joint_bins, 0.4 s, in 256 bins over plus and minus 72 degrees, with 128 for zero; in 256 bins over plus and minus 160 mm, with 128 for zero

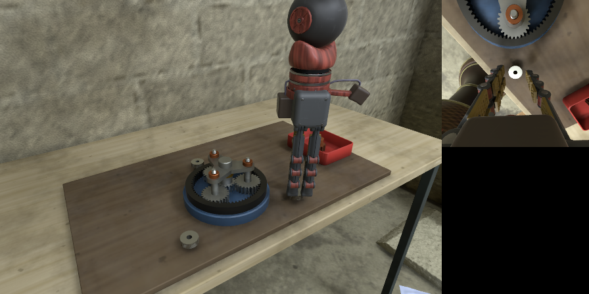R joints 21 12 46 102 0 19 -46, 443 -159 59, 1 0 -100, 41 -91 0, 42. Torso joints 262. Base. Camera 349 308 367, 43 -78 -46, -88 -47 -3

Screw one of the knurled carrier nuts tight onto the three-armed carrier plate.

128 129 128 127 128 128 127 80 128 128 128 128
